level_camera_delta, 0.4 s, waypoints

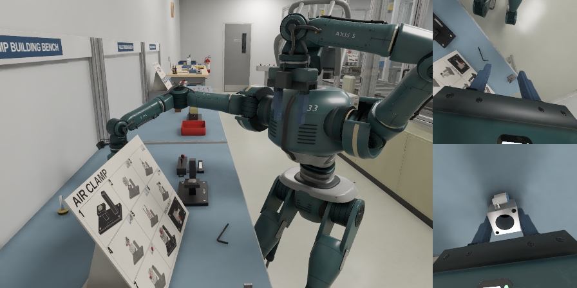R -356 487 1084, 0 100 0, 13 0 99, 50. L 181 166 754, 0 100 0, 68 0 -73, 56. Base. Camera 517, 0 30 95, 100 0 0

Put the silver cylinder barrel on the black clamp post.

R501486500500490500490 L500500500 B500500500
